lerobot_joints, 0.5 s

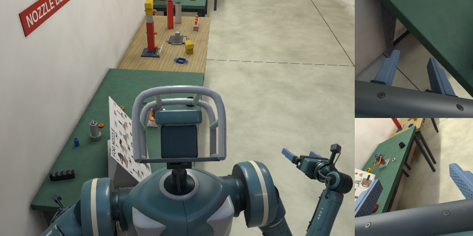R joints -23 21 79 133 -88 79 -12, 283 -478 279, 96 12 -27, 3 -95 -30, 110. L joints -53 56 17 140 11 -56 -113, 317 371 47, 64 14 -75, 32 -94 10, 46. Torso joints 401. Base. Camera -553 87 1114, 80 -11 -59, -15 -99 -1
{"right_j1.pos": -22.9, "right_j2.pos": 20.6, "right_j3.pos": 79.2, "right_j4.pos": 133.2, "right_j5.pos": -88.1, "right_j6.pos": 78.8, "right_j7.pos": -11.6, "right_grip.pos": 100, "left_j1.pos": -53.0, "left_j2.pos": 56.2, "left_j3.pos": 16.5, "left_j4.pos": 140.2, "left_j5.pos": 10.8, "left_j6.pos": -55.6, "left_j7.pos": -112.8, "left_grip.pos": 42, "t1.pos": 400.8, "forward.pos": 0.0, "left.pos": 0.0, "turn_left.pos": 0.0}

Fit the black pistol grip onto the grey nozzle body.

{"right_j1.pos": -23.0, "right_j2.pos": 20.6, "right_j3.pos": 79.2, "right_j4.pos": 133.2, "right_j5.pos": -88.1, "right_j6.pos": 78.8, "right_j7.pos": -11.6, "right_grip.pos": 100, "left_j1.pos": -31.8, "left_j2.pos": 74.5, "left_j3.pos": 12.5, "left_j4.pos": 126.7, "left_j5.pos": 39.7, "left_j6.pos": -70.9, "left_j7.pos": -101.7, "left_grip.pos": 42, "t1.pos": 400.8, "forward.pos": 0.0, "left.pos": 0.1, "turn_left.pos": 0.0}
